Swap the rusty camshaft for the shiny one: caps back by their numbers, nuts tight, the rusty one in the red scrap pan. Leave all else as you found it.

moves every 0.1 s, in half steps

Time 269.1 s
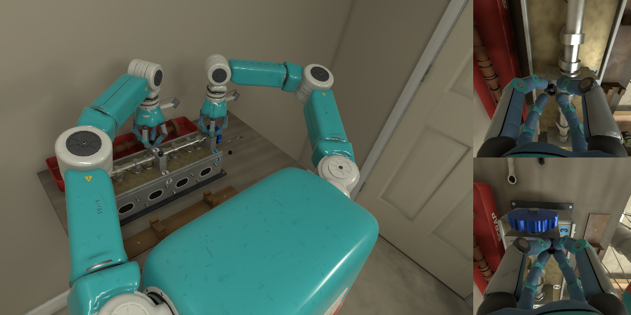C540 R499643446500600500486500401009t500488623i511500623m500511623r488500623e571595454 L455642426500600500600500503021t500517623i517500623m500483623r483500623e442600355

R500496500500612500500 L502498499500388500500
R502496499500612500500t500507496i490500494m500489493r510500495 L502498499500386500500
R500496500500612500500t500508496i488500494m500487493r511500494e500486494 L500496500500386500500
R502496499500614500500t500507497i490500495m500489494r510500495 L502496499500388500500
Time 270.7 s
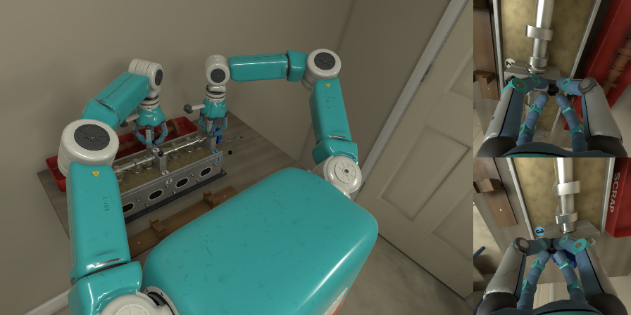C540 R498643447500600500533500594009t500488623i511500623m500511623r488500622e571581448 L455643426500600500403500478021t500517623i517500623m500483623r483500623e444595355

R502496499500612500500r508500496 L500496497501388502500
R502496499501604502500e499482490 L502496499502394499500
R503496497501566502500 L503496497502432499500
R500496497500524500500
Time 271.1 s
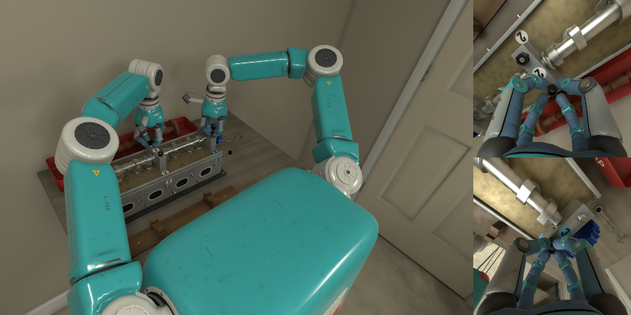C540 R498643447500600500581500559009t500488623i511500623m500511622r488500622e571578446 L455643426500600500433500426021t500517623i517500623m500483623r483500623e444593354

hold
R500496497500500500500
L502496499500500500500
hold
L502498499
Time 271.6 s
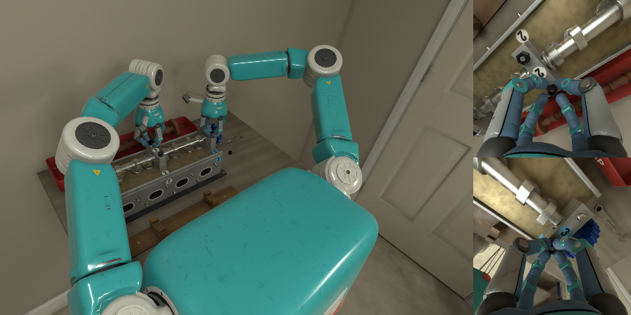C540 R498643447500600500581500558009t500488622i511500623m500511623r488500622e570578446 L455643426500600500433500425021t500517623i517500623m500483623r483500623e444593354

Rt500505497i493500496m500492496r506500497 Lt500497500i497500500m500504500r503500500
R502496496500498500500t500502499i498500499m500497499r502500499 L500498497500502500500t500496500i496500500r504500500
R503496497500496500500t500499500i501500500m500501500r499500500 L502496499500504500500t500496500m500505500r504500500
R502496499500494500500t500498500i502500500m500502500r498500500 L502496499500506500500t500496500i496500500m500505500r505500500
R502496499500492500500t500497500i503500500m500503500r497500500 L502498499500508500500t500496500i496500500m500505500r505500500
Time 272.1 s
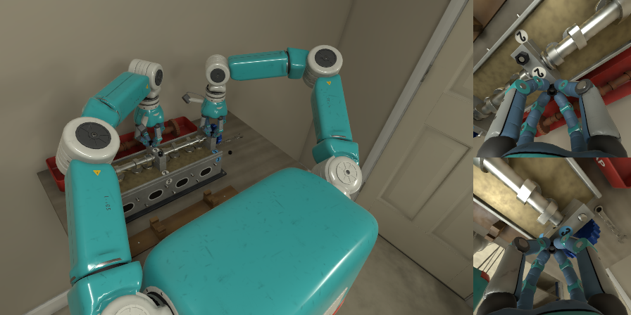C540 R498643447500600500579500561013t500487623i513500623m500513623r487500623e570578446 L455643426500600500431500427013t500513623i514500623m500487623r487500623e444594355

R502496499500476500500t500497500r497500500 L502498499500524500500t500501500i496500500m500503500r505500500
R502498499500456500500r498500500 L502498499500546500500t500499499i499500499m500503499r502500499
R502498499500426500500i502500500m500502500 L502498499498574501500t500495497i493500496m500508495r507500496
R502498499500402500500t500499500i502500500m500502500r499500500e501512507 L500498497498598501500t500490495i489500493m500513492r512500492
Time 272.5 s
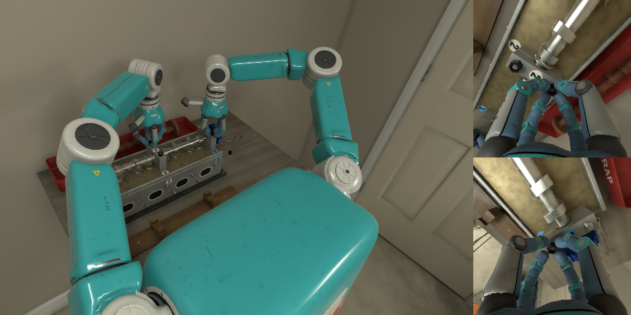C540 R498643446500600500555500583018t500484623i515500623m500515623r484500622e571580447 L455643427500600500411500454011t500513623i513500623m500489624r489500623e444594355

R502498499500390500500i502500500m500502500 L500498497500610500500t500492497i490500495m500511494r510500495
R500496497500388500500 L500496497500614500500t500493497r509500495
R502496499500388500500t500499500e502516509 L500496497500614500500t500493497i490500495m500511494r510500495
R502496499500386500500 L500498497500612500500t500492495i489500494m500513493r512500493
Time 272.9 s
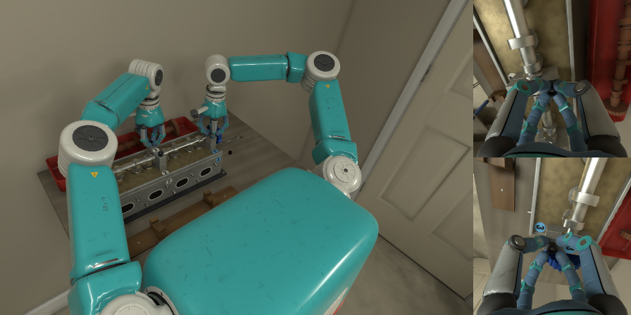C540 R499643447500600500477500597020t500483623i517500623m500517623r484500622e571583449 L455643426500600500406500534010t500512623i512500622m500489623r489500623e443596355

R502496499500386500500 L500496497500612500500
R502498499500388500500e501516507 L500496500501612502500t500491495i488500494m500514492r513500493
R502498499500388500500 L502496499501612502500t500490495i487500493m500515491r514500492
R500498497500386500500 L500496497500614500500
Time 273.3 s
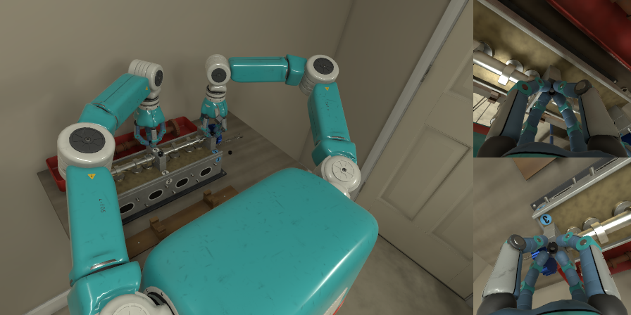C540 R499643446500600500412500548021t500483623i517500623m500517623r484500622e571587450 L455643426500600500462500592009t500512622i511500622m500489623r489500623e443597355

R500498500500388500500e500512506 L500496500498614501500m500515492
R502498499500388500500 L500496500498612501500
R500496497500388500500 L502496499500612500500
R502498499502388499500 L502498499500612500500
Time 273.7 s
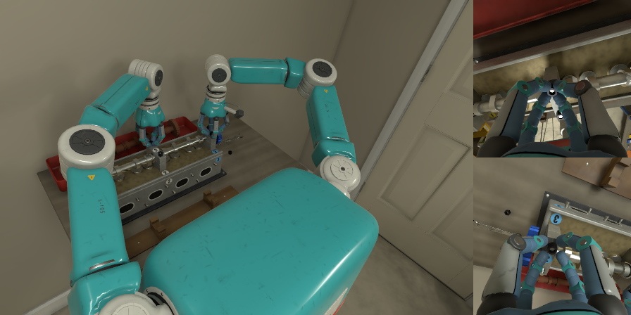C540 R499643446500600499406500467021t500483623i517500623m500517623r484500622e571590452 L455643426500600500543500590009t500512623i511500622m500489623r489500623e443599356

R502498499502386499500e498510504 L502498499500614500500
R502496499500386500500 L502496499500614500500
R502496499500388500500 L502498499500612500500
R502498499500388500500e498512504 L502498499500612500500
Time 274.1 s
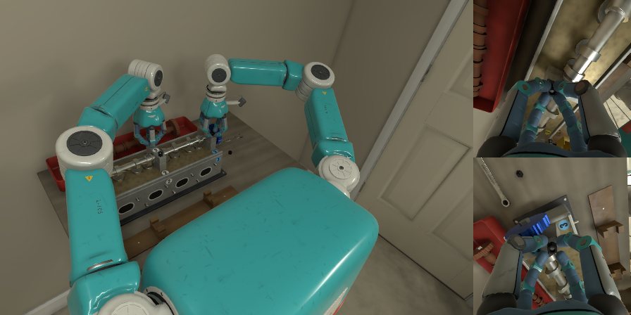C540 R499643447500600500461500408021t500483623i517500623m500517623r484500622e571593453 L455643426500600500596500529009t500512623i511500622m500489623r489500623e442600356

R500498497500388500500 L502496499500612500500
R502496499500388500500 L502496499500614500500
R502498499500388500500e498514504 L502498499498614501500
R502498499500386500500 L502498499498612501500
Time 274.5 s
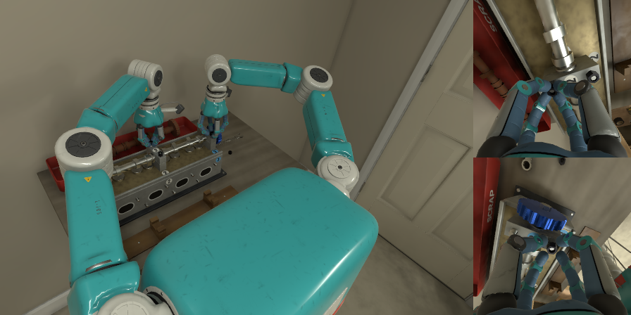C540 R499643446500600500542500409021t500483623i517500623m500517623r484500622e570596454 L455643426500600500585500448009t500512623i511500622m500489623r489500623e442601356

R502496499500386500500 L502496499500612500500
R502496499500396500500e497508503 L502498499500606500500
R502496499500434500500 L502498499500566500500
L503496497500524500500
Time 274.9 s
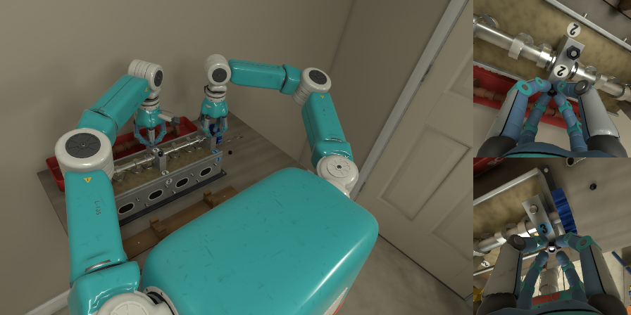C540 R499643446500600500591500458021t500483623i517500623m500517623r484500622e570598455 L455643426500600500532500405009t500512623i511500622m500489623r489500623e442601356

R502498499500496500500
hold
Rt500503500i496500500m500496500r503500500 Lt500493496i490500495m500512493r510500494
R502498499500502500500t500504500m500495500 L502496499500498500500t500498499i497500498m500504498r504500498
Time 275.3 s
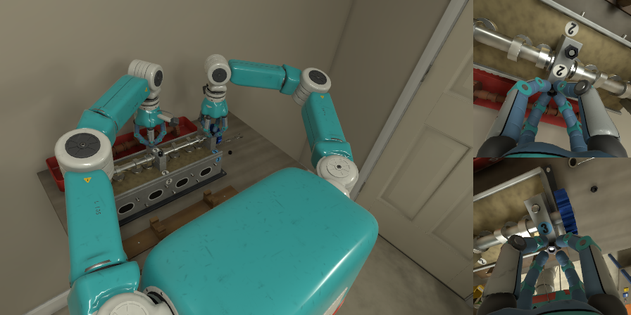C540 R498643447500600500591500460018t500484623i516500623m500516623r484500623e570598455 L455643426500600500531500405009t500512623i511500622m500489623r489500623e442601356

R500498497500504500500i495500500m500495500r503500500 L502498499500496500500t500501500i501500500m500499500r499500500
R500498497500506500500t500504501i495500500m500495500r504500501 L502498499500494500500t500502500i502500500m500498500r498500500
R500496500501508502500t500504501i495500500m500495500 L502498499500492500500t500503500i503500500m500497500r497500500
R500496500501522502500t500505500i500500499m500500499r504500500 L502498499500478500500t500503500i503500500m500497500r497500500
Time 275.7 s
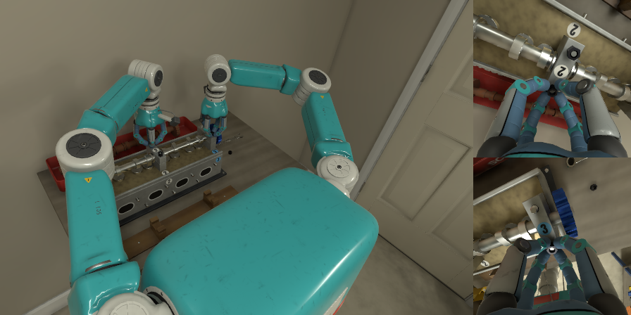C540 R498643447500600500589500454012t500488624i512500624m500513624r487500624e570598455 L455643426500600500536500407015t500515623i514500622m500487623r486500623e442601356

R502498499500540500500t500502499i497500499m500496498 L502496499500458500500
R502498499500566500500t500506496i491500495m500489494r509500495 L500496497500428500500i501500500
R502498499500590500500t500508495i488500494m500486493r511500494e502488496 L500496497501404502500i501500500m500498500r498500500
R502498499500602500500 L502496499501394502500t500501500m500498500
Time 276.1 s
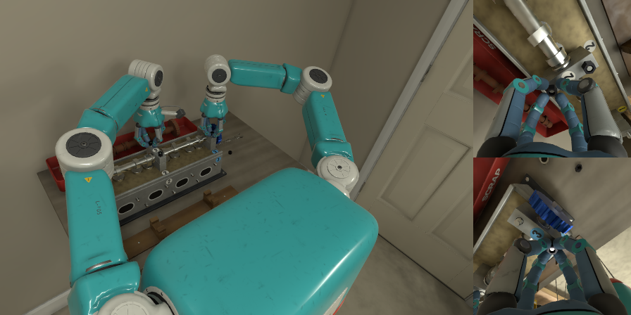C540 R498643447500600500552500415010t500489623i511500623m500512623r489500623e570597454 L455643426500600500581500442019t500516623i516500622m500484623r484500623e442601356

R502496499500604500500t500507496 L502496499502392499500i501500501
R502496499500604500500e502486496 L502496499502390499500i501500501r499500500
R500496497501606502500 L502498499500390500500
R500496497501606502500 L502498499500392500500
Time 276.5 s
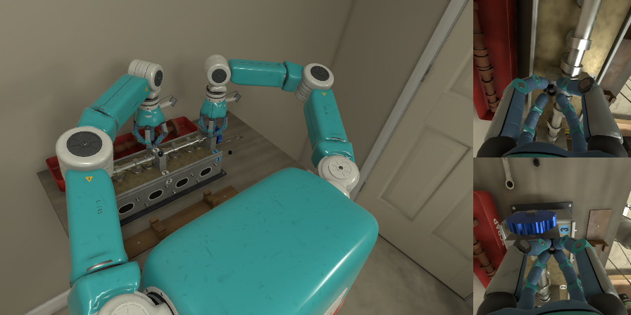C540 R498643446500600500477500403010t500489623i511500623m500512623r489500623e571594453 L455643426500600500598500519021t500517623i517500623m500483623r483500623e442600356

R500496500500604500500e500486494 L502498499500392500500
R500496500500604500500 L499496498503390500500
R500496500500604500500 L502496499501390502500
R500496500500604500500t500508495i487501493m500486492r512501493 L502496499500392500500
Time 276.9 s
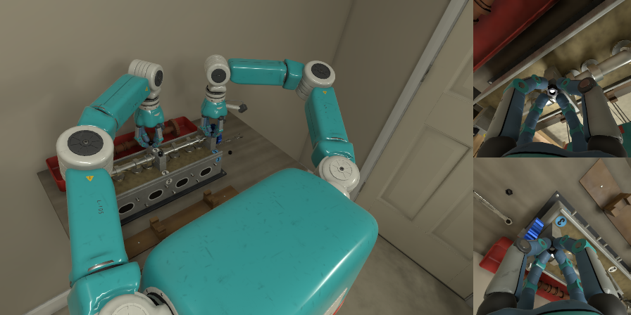C540 R498643446500600500416500446010t500489623i511500623m500512623r489500623e571592452 L455643426500600500554500584021t500517623i517500623m500483623r483500623e442599355

R500496500501606502500t500509495i486501492m500484491r514501492e500484494 L502498499502392499500
R499496498501606502500t500510495i485501492r514501492 L499498498502390499500
R502496499500604500500i485501492r514501492 L502498499500390500500
R500496500500604500500i485501492r514501492e502484493 L503498500500390500500
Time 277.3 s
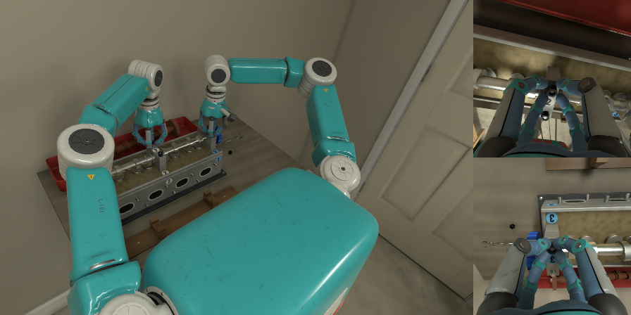C540 R498643446500600500402500520009t500489623i511500623m500511623r489500623e571589451 L455643426500600500477500597021t500517623i517500623m500483623r483500623e443598355

R500496500501604502500t500508495i487501493m500487493r512501493 L502496499500392500500
R502496499501604502500t500510495i486501492m500485492r513501492 L500496497500392500500
R502496499500606500500i485501492r514501492e501482492 L502498499500390500500
R500496500500606500500t500509495i487501493m500487493r512501493 L502496499501390502500e503486495
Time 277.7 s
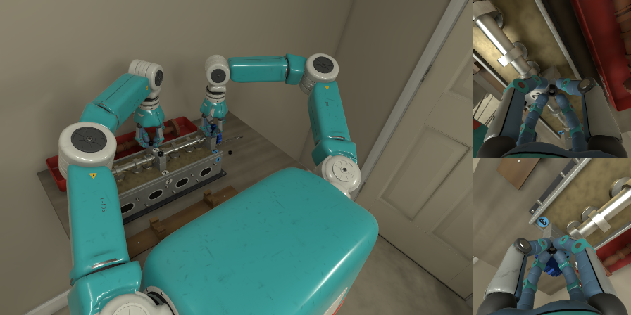C540 R498643446500600500445500583009t500489623i511500623m500511623r489500623e571585450 L455643426500600500413500550021t500517623i517500623m500483623r483500623e443597355

R500496500500604500500t500507496i489501494m501488494r510501494 L502496499503392500500
R502496499501604502500t500509495i488501493m501487493r512501493 L502496499502392499500
R502498499501604502500t500508496i489501494m501488494r511501494 L499498498500390500500
R502496499500604500500t500507496i490501495m501489494r510501495e499482490 L500496500500390500500
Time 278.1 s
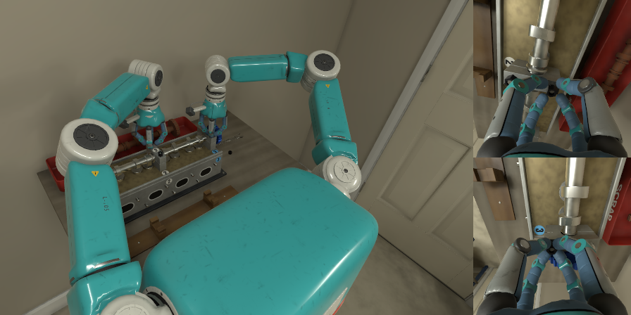C540 R498644446500600500518500598009t500489623i511500623m500511623r489500623e571583448 L455643426500600500404500472021t500517623i517500623m500483623r483500623e444595355

R502496499500604500500t500508496i490501495m501488494r511501494 L503496500502392499500
R500496497500606500500t500507496i490501495m501489494r510501495 L502496499502390499500
R502496499500598500500e499482490 L500498497500398500500
R502496499500562500500 L502498499500436500500
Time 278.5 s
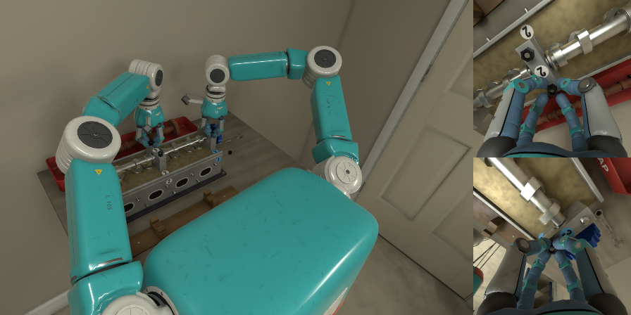C540 R498643447500600500579500562010t500488623i511500623m500511623r488500623e570579446 L455643426500600500449500414021t500517623i517500623m500483623r483500623e445593354

L500496497500476500500
L502496499
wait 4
R500496497
hold
hold
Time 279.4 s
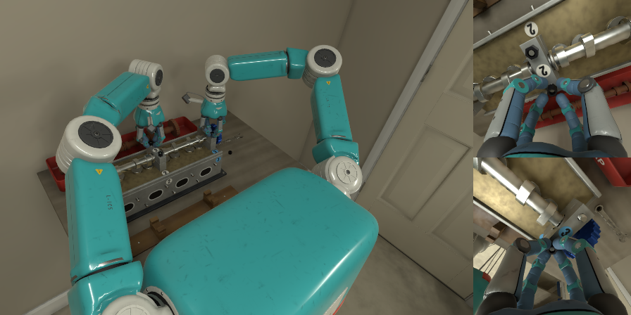C540 R498643447500600500581500559010t500489623i511500623m500512623r488500623e570578446 L455643426500600500453500412021t500517623i517500623m500483623r483500623e445593355

Rt500503498i495500497m500494497r505500497 L502498499500502500500t500496500i494500500m500506500r505500500
R500494497501496502500t500499500i499500500m500499500r501500500 L503498497500504500500
R500494497501494502500t500498500i501500500m500501500r498500500 L503496497500506500500t500496500i494500499
R500496497500492500500t500497500i503500500m500503500r497500500 L500496497500508500500t500495500i494500499m500506499r505500500
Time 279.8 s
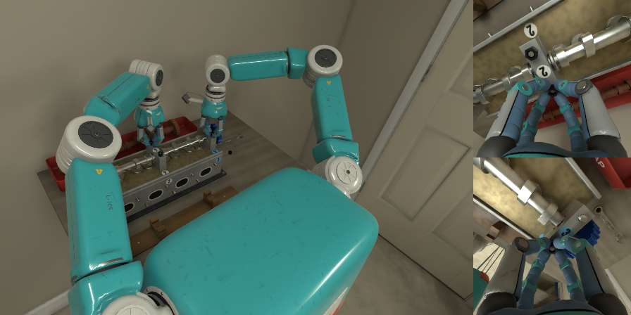C540 R498643446500600500579500561013t500487623i512500624m500514624r487500623e570578446 L455643426500600500450500414012t500513623i513500624m500488624r486500624e445593355

R502496499500478500500t500496500i504500499m500503499r496500499 L500496497500524500500i499500499m500506499r500500499
R502498499500456500500t500497500m500503499r497500500 L502498499500546500500t500499500i497500499m500503499r503500499
R502498499500428500500i503500500m500503500 L502498499500574500500t500496497i491500495m500509495r509500495
R502498499500404500500t500499500m500502500e501514507 L500498500500598500500t500492495i486500493m500514492r514500493
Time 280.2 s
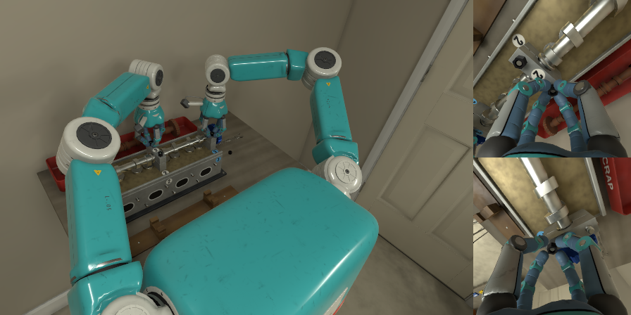C540 R498643446500600500548500588020t500484623i516500623m500517623r484500623e570580447 L455643426500600500419500442010t500512623i512500623m500489624r488500623e445594355

R503498500500394500500r499500500 L499498498500610500500t500490494i484500491m500516491r516500492
R502496499500390500500 L500496497501612502500m500515491r514500492
R502496499500390500500i501500500 L502496499501612502500
R502498499502390499500e498512507 L500496500500612500500
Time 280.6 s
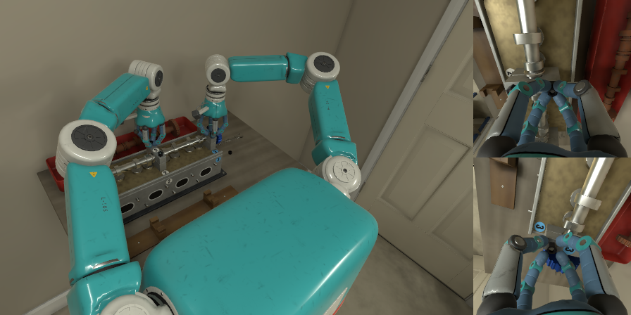C540 R498643446500600500470500595021t500483623i517500623m500517623r483500623e571584449 L455643426500600500402500521009t500512623i511500623m500490623r489500623e443595355

R502498499502390499500 L500496500498612501500r513500493
R502498499500390500500 L502496499498612501500
R502498499499390498500e501516507 L502496499500614500500
R502498499500390500500 L502496499500614500500
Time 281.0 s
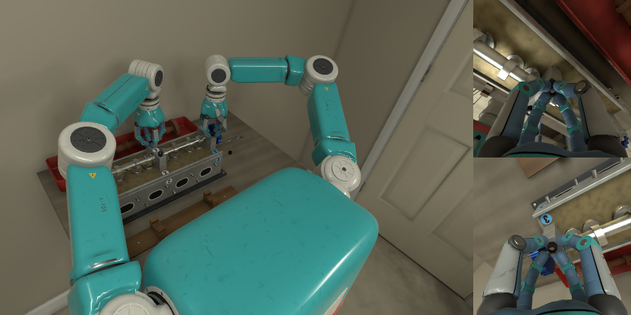C540 R498643446500600500410500543021t500483623i517500623m500517623r483500623e571587451 L455643426500600500450500587009t500512623i511500623m500490623r489500623e443597355

R500496497500390500500 L502496499500612500500
R502496499500390500500e498510504 L503498500500612500500
R502498499502390499500 L503496500500612500500
R502498499500390500500 L502496499500614500500
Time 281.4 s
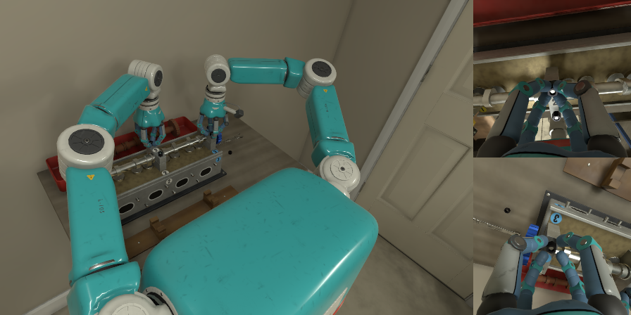C540 R498643446500600500407500464021t500483623i517500623m500517623r483500623e571590452 L455643426500600500530500595009t500511623i511500623m500490623r489500623e443598355

R503498500500390500500 L503498500500614500500
R502496499500390500500e498512504 L502496499500612500500
R500496497500388500500 L503496497500612500500
R502498499502390499500 L503498497500612500500
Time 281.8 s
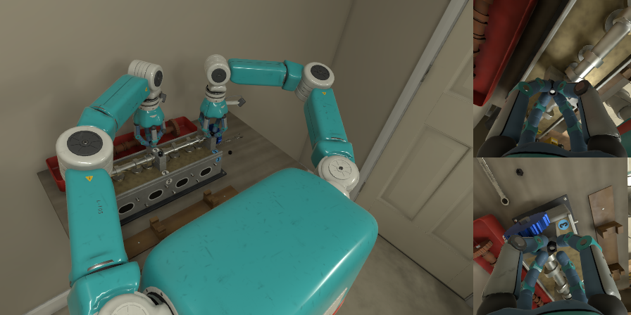C540 R498643446500600500463500407021t500483623i517500623m500517623r483500623e571593453 L455643426500600500591500542009t500511622i511500623m500490623r489500623e442599355

R502498499502390499500e498510504 L503498497500612500500
R502496499500390500500 L503496497498614501500
R502496499500390500500 L503496497498614501500
R502498499500390500500e497510503 L503498497500612500500
